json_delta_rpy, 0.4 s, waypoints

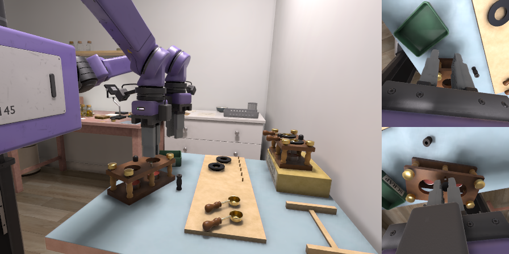R 381 55 104, -1 0 -100, -14 -99 0, 12. L 410 198 117, 0 0 -100, 80 -61 0, 25. Base. Camera 535 -414 263, -12 97 -20, 99 13 2

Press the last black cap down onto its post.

{"right": {"position": {"x": 0.4, "y": 0.4, "z": -26.8}, "grip": 0.26}, "left": {"position": {"x": 0.4, "y": 0.1, "z": -0.2}}}
